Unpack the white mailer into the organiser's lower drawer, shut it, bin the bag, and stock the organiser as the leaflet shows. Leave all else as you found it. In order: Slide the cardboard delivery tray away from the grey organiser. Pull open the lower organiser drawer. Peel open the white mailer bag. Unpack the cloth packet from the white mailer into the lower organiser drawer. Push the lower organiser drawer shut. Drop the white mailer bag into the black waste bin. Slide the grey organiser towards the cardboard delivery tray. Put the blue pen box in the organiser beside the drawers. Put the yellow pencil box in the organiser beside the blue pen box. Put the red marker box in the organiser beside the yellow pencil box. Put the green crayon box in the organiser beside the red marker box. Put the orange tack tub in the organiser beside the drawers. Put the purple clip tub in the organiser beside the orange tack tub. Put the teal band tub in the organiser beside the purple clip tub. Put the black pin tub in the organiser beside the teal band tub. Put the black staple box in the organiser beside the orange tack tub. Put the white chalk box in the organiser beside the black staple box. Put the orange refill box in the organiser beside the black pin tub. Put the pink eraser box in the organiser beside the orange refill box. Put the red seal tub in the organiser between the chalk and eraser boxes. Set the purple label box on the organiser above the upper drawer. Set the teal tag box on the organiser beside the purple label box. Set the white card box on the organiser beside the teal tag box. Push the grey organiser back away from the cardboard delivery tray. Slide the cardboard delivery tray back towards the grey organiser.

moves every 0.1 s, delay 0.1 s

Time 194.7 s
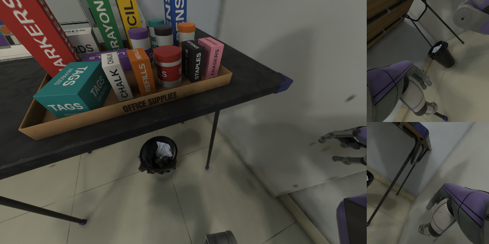C550 R606580293490595529467469589024t515520625i515574626m506544574r490540566e603566192 L388626203492596526462521410040t515481624i524426625m506425625r490460566e439556140 E489550

R500482499e503484499 L500483501e502489498
R500479500e504481499 L500480500e501486497
R500477500e505479499 L500477500e502484496
R501474500e506478500 L500473500501500500500e502483496
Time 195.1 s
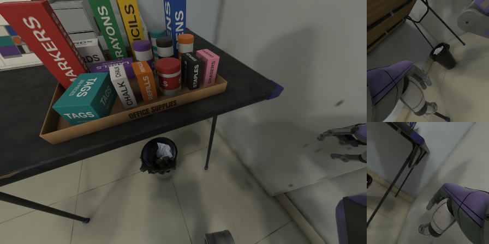C550 R606579295490595529467469589024t515520625i515574626m506544574r490540566e604565194 L387625206492596526462521410040t515481624i524426625m506425625r490460566e440557141 E489550

R501475500e505479500 L500475500e501483496
R500478500e503479499 L500479500e500484497
R499480500e502479498 L500480500e500484497
R500478500e503478498 L500479500e500482497
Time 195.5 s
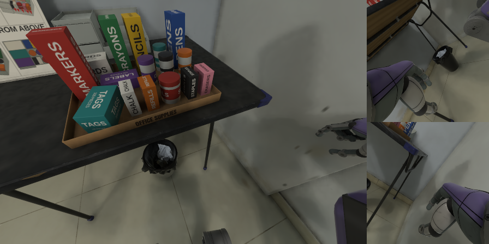C550 R605578297490595529467469589024t515520625i515574626m506544574r490540566e605566196 L387624208492596527462522410040t515481624i524426625m506425625r490460566e439560143 E489550

R500479500e503478498 L500479501e499482497
R500479500e502479498 L500479501e499482497
R500479500501500501500e502479498 L500479500e500482497
R500478500e503478499 L500478500e500482497
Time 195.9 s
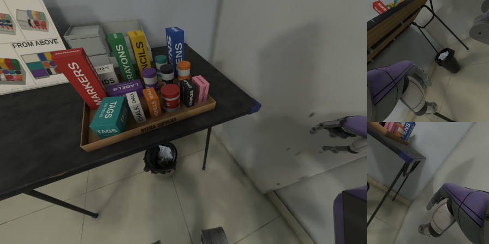C550 R605580301489595530467469589024t515520625i515574626m506544574r490540566e606567200 L386626213492596527462522410040t515481624i524426625m506425625r490460566e438563145 E489550

R500480500500500500500e503479499 L500480500e500483497
R500480500e502480500 L500480500e499483497
R500481500e502481500 L500481500e499483498
R500480500e502480500 L500481500e499483498
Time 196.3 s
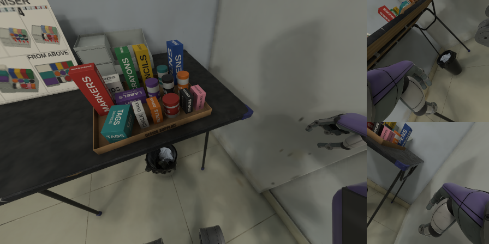C550 R604581305489595530467468589024t515520625i515574626m506544574r490540566e606568202 L385627216492596527462522410040t515481624i524426625m506425625r490460566e437565147 E489550

R500478500e503479500 L500479500e500482497
R500481500e502481500 L500481500e500483498
R500481500e502481500 L500480500e499483498
R500481501e502481500 L500481501e499483498
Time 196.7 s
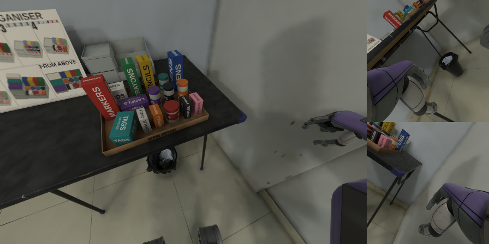C550 R604581307489595530467468589024t515520625i515574626m506544574r490540566e607570205 L385628218492596527462522410040t515481624i524426625m506425625r490460566e437568149 E489550

R500481500e502481500 L500481500e499483498
R500482500e502481500 L500482500e500484498
R500481500e502481500 L500481500e500484498
R500480500e502481501 L500480500e500483498
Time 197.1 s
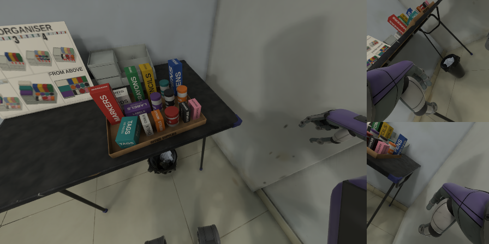C550 R603582310489595530467468589024t515520625i515574626m506544574r490540566e607570207 L385629221492596527462522410040t515481624i524426625m506425625r490460566e436570151 E489550

R500481500e501482501 L500480500e500483498
R500480500e502481501 L500480500e500483498
R500480500e502481501 L500480500e500483499
R500479500e502481501 L499479500e500482499
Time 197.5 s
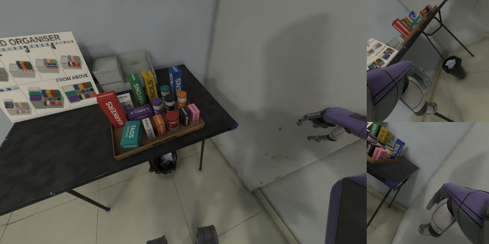C550 R603582312489595530467468589024t515520625i515574626m506544574r490540566e608570210 L384628223492596527462522410040t515481624i524426625m506425625r490460566e436570152 E489550

R500479500e502481501 L499479500e499482498
R500480500e502482501 L500480500e500483498
R500482500e501483501 L500482500e500485499
R500482500e501482501 L500482500e500484499
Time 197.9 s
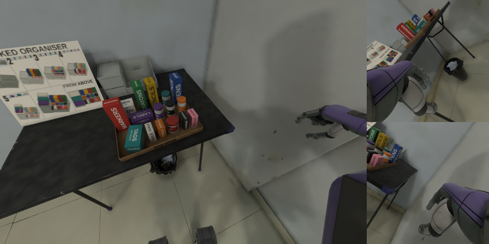C550 R602582314489595530467468589024t515520625i515574626m506544574r490540566e608571212 L384628225492596527462522410040t515481624i524426625m506425625r490460566e435572153 E489550

R500481500e501481501 L500480501e500483499
R500479500e501481501 L500479501e500482499
R500479500e501481501 L500479500e500482499
R500478500e502480501 L500478500e500481498
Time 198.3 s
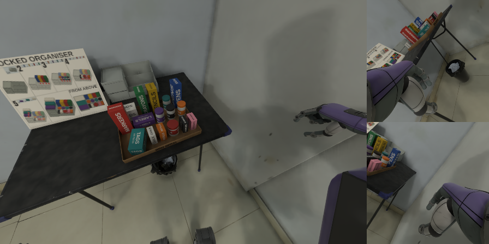C550 R602582316489595530467468589024t515520625i515574626m506544574r490540566e608571214 L383628227492596527462522410040t515481624i524426625m506425625r490460566e435573155 E489550

R500480500e501481501 L500480500e500483499
R500480500e501481501 L500480500e500483499
R500480500e501481501 L500480500e500482499
R500480500e501481501 L500480500e500482499
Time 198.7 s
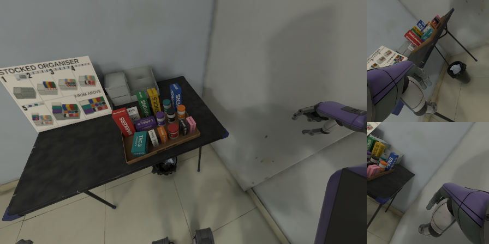C550 R601582318489595530467468589024t515520625i515574626m506544574r490540566e608573216 L383628229492596527462522410040t515481624i524426625m506425625r490460566e434575156 E489550

R500483500e500482500 L500483500e500483500
R500486500499500500500e499482500 L500486499e500484500
R500489500e499486500 L500489499e500488500
R500494500e500492500 L500493499499500500500e500493500
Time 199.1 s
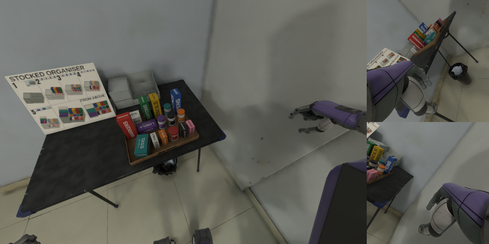C550 R601584321489595530467469589024t515520625i515574626m506544574r490540566e607574219 L382630232492596527462522410040t515481624i524426625m506425625r490460566e434577159 E489550

R500497500e500496499 Le500497499
hold
L500499500
R500499500
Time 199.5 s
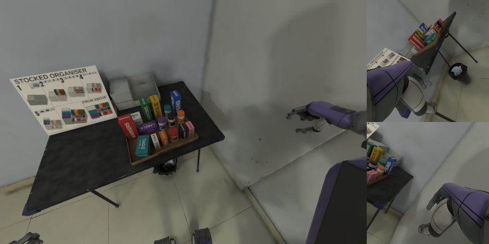C550 R601585322489595529467469589024t515520625i515574626m506544574r490540566e607575220 L382631232492596526462521410040t515481624i524426625m506425625r490460566e433578160 E489550

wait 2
R500497500 L500498501
R500490500e501493500 L500492502501500500500e500494500
R500481501501500500500e501485500 L500483502e500487499
R500474501e501479500 L499476502501500500500e499482498
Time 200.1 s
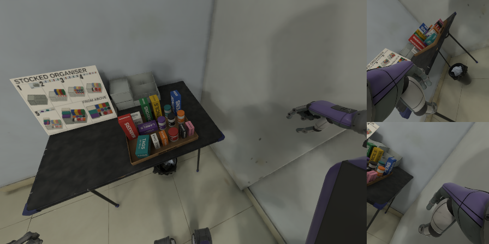C550 R601584323489595530467468589024t515520625i515574626m506544574r490540566e607574221 L382631234492596527462522410040t515481624i524426625m506425625r490460566e433577160 E489550

R500471500501500500500e502477501 L500472502501500500500e499480497
R500472500e502477500 L500473501e499481497
R500476500e502478500 L500477501e499482497
R500479500e501479499 L500480500500500500500e498482496
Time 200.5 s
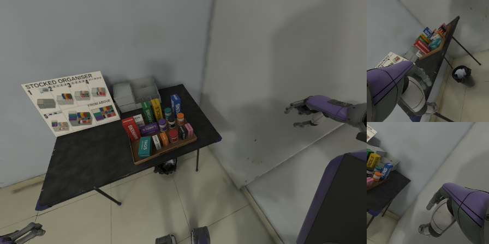C550 R600583327489594531467467588024t515520625i515574626m506544574r490540566e607576226 L381630239492596528462523410040t515481624i524426625m506425625r490460566e432581164 E489550

R500481499e501480498 L500480499e498483495
R500482499e502480498 L500480498e497483494
R500489499499500500500e502482498 L501487497498500500500e497485494
R500498500498500500500e502488499 L501495497e497489496
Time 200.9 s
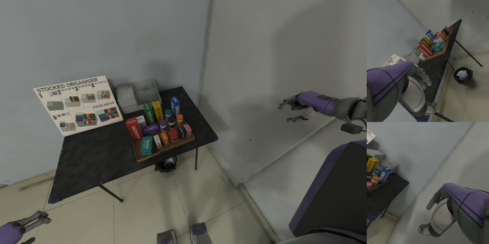C550 R598585336489594531467467589024t515520625i515574626m506544574r490540566e606577234 L379632248492596528462523410040t515481624i524426625m506425625r490460566e429583170 E489550

R500503500 L500500498498500500500
L500501498
hold
hold
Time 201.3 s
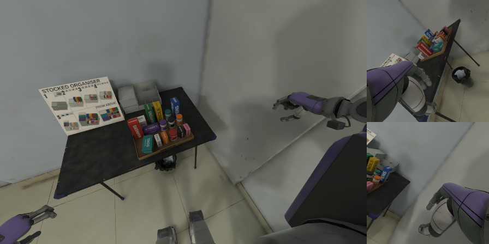C550 R597589339489595529467469589024t515520625i515574626m506544574r490540566e606578236 L379634249492596525462520410040t515481624i524426625m506425625r490460566e428584172 E489550

hold
B504501505
B511504516
B519507530
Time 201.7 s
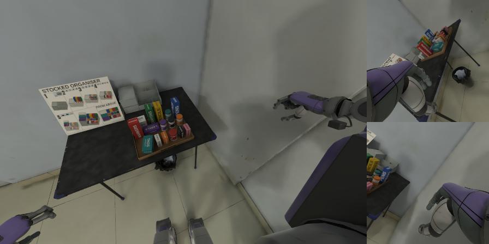C550 R597588339489595529467469589024t515520625i515574626m506544574r490540566e605578239 L379634249492596526462521410040t515481624i524426625m506425625r490460566e428584173 E489550

B527510543
B534512554
B540515564
B544516569
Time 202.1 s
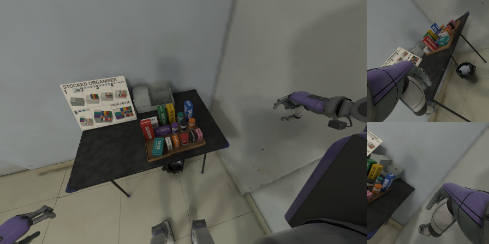C550 R597588339489595529467469589024t515520625i515574626m506544574r490540566e606578237 L379634249492596526462521410040t515481624i524426625m506425625r490460566e428584173 E489550

B546517573
B547519576
B547519575
B543517569
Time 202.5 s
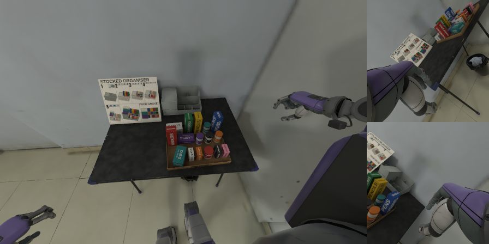C550 R597588339489595529467469589024t515520625i515574626m506544574r490540566e605578237 L379634249492596526462521410040t515481624i524426625m506425625r490460566e427584172 E489550

B540515564
B534512554
R500499499500500500500 B527509543
R501499498 B520507532
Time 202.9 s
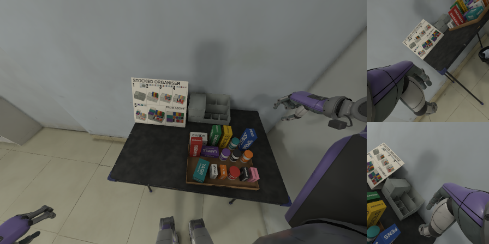C550 R598588338489595529467469589024t515520625i515574626m506544574r490540566e605578239 L379634249492596526462521410040t515481624i524426625m506425625r490460566e428584172 E489550

B511504518
hold
hold
hold
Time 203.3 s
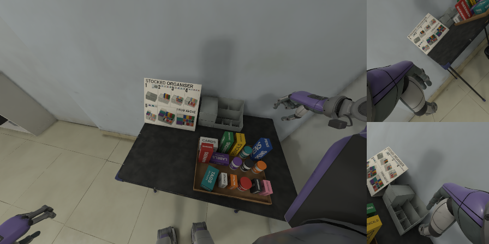C550 R598588338489595528467470589024t515520625i515574626m506544574r490540566e607578236 L379634249492596526462521410040t515481624i524426625m506425625r490460566e428584172 E489550

L500500501
hold
hold
hold
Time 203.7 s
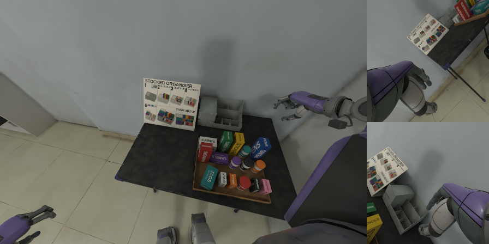C550 R598588339489595529467469589024t515520625i515574626m506544574r490540566e606578236 L379634249492596526462521410040t515481624i524426625m506425625r490460566e428584172 E489550

E498500
E485503
E458509
R500500500 E430515
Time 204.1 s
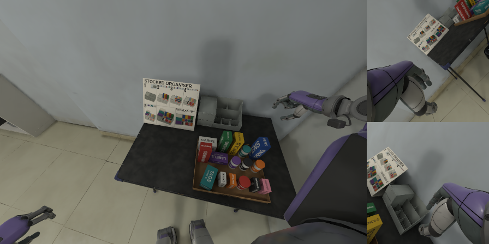C550 R596588340489595529466469589024t515520625i515574626m506544574r490540566e606578238 L379634248491596526463521409040t515481624i524426625m506425625r490460566e429584171 E489550

E413518
E420516
E447511
hold
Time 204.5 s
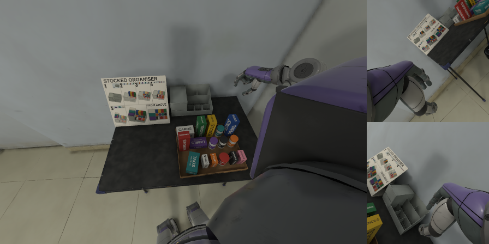C554 R552587368479595523437469571024t515520624i515574626m506544574r490540566e597577276 L380633206483596521497521402040t515481624i524426625m506425625r490460566e453583152 E468554

hold
hold
hold
hold
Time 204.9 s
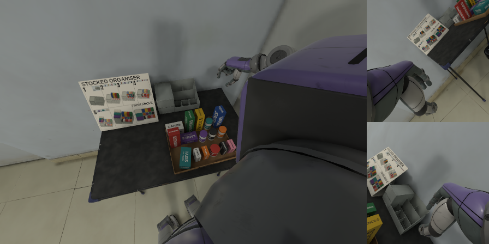C555 R544586371478595522433469568024t515520625i515574626m506544574r490540566e594576282 L382632200482596520503521402040t515481624i524426625m506425625r490460566e458583150 E465555

hold
R490511504499499499500
R479524508498498497500
R471533511497498496500
R466538512496498496500
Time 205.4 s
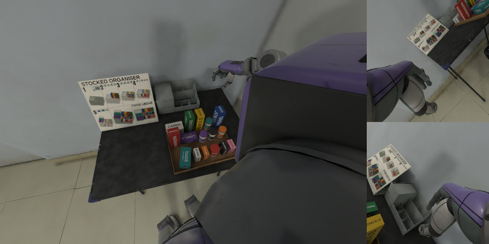C555 R537595374481596518430474567024t515520625i515574626m506544574r490540566e592577286 L382632200482596520503521402040t515481624i524426625m506425625r490460566e458583150 E465555

R465540513496498495500
R465540513496498495500
R465540512496497495500
R464540513496497496500e467513521
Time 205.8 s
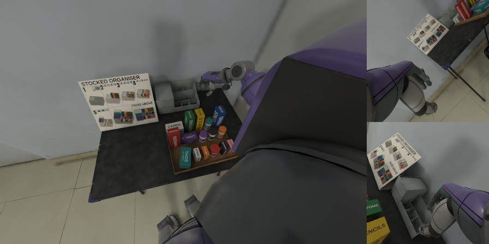C555 R522613379488599511426483566024t515520625i515574626m506544574r490540566e583579296 L382632200482596520503521402040t515481624i524426625m506425625r490460566e458583150 E465555

R464541513496497496500
R464541513496498495500
R464541513497498495500
R467540512497498496500
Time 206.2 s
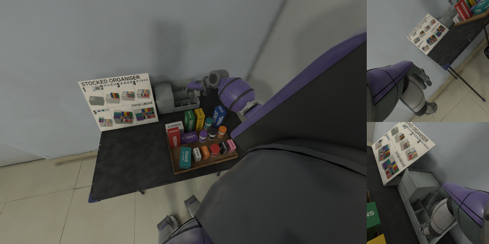C555 R507630384495600505423493563024t515520625i515574626m506544574r490540566e566584305 L382632200482596520503521402040t515481624i524426625m506425625r490460566e458583150 E465555

R471540510497498496500
R476536508498498497500
R483531506499499498500
R489526504499499499500
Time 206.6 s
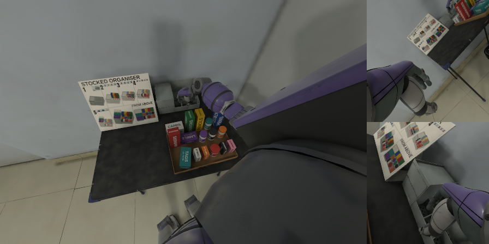C555 R497645388499600501421499561024t515520625i515574626m506544574r490540566e553585309 L382632200482596520503521402040t515481624i524426625m506425625r490460566e458583150 E465555

R493523503
R496521501500500499500
R499512500
R500504500
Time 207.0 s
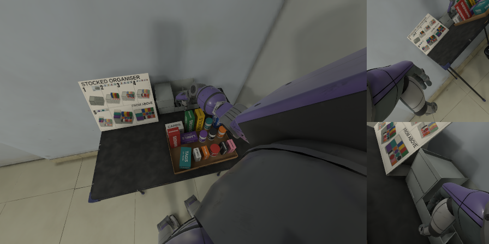C555 R494654388500600500421500561024t515520625i515574626m506544574r490540566e545584312 L382632200482596520503521402040t515481624i524426625m506425625r490460566e458583150 E465555

hold
R500500500
R500500499
R501500494
R503500489
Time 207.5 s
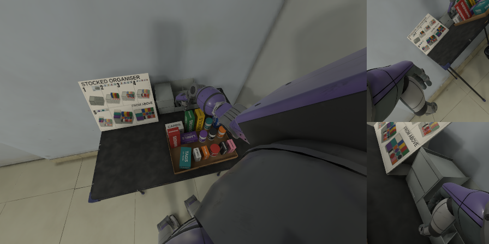C555 R495655387500600500421500561024t515520625i515574626m506544574r490540566e545585311 L382632200482596520503521402040t515481624i524426625m506425625r490460566e458583150 E465555

R503500486
R503500485
R503500485
R503500485i500497500
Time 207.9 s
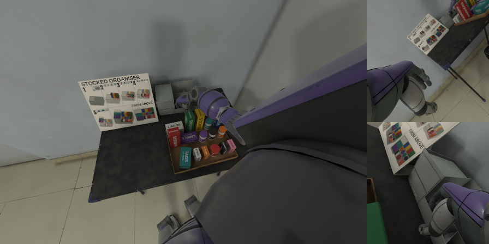C555 R496655382500600500421500561025t515520625i515577626m506544574r490540566e551588306 L382632200482596520503521402040t515481624i524426625m506425625r490460566e458583150 E465555

R503500486
R503500487i500496499
R502500492i500495499
hold
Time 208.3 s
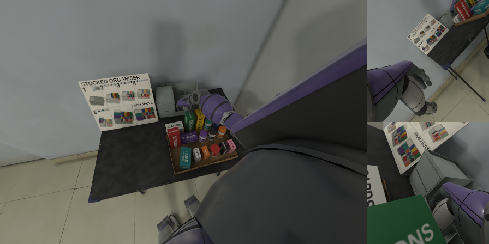C555 R497655377500600500421500561025t515519624i515576625m506544574r490540566e554590303 L382632200482596520503521402040t515481624i524426625m506425625r490460566e458583150 E465555

hold
hold
R500486502
R500471503t500497500i500501500
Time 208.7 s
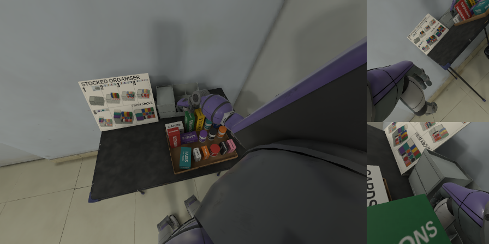C555 R497654376500600500421500561024t515519624i515573625m506543574r490540566e555590302 L382632200482596520503521402040t515481624i524426625m506425625r490460566e458583150 E465555

R505460501t500492500i500509500
R512455497t500486500i500515501
R517454494i500514500
R520455493
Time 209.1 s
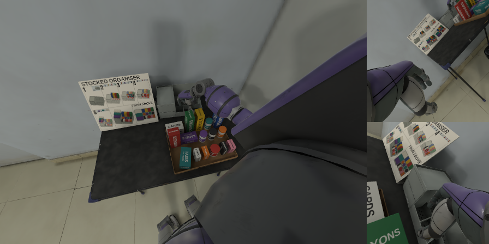C555 R500636376500600501421500561039t515510625i515584626m506544574r490540566e562587303 L382632200482596520503521402040t515481624i524426625m506425625r490460566e458583150 E465555

R524460492499503500500e526490495
R529466491499507500500
R535480489500511500500
R539492488500515500500
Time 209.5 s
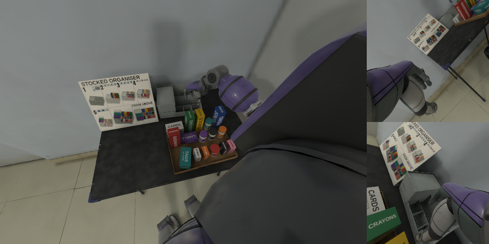C555 R512620373500600501425500567046t515505624i515589625m506544574r490540566e574583301 L382632200482596520503521402040t515481624i524426625m506425625r490460566e458583150 E465555

R540498487499517500500
R539499488499518500500
R539499487500518500500
R540499487500517500500
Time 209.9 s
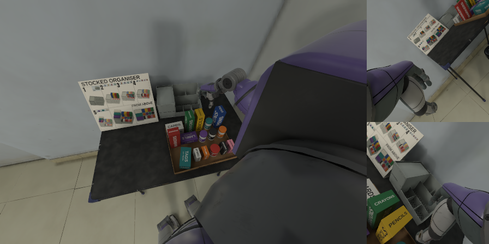C555 R529619367500600500445500584046t515505624i515589625m506544574r490540566e585582289 L382632200482596520503521402040t515481624i524426625m506425625r490460566e458583150 E465555

R539499487500517500500
R538499488500517499500
R530499491500513499500
R520499494499509500500
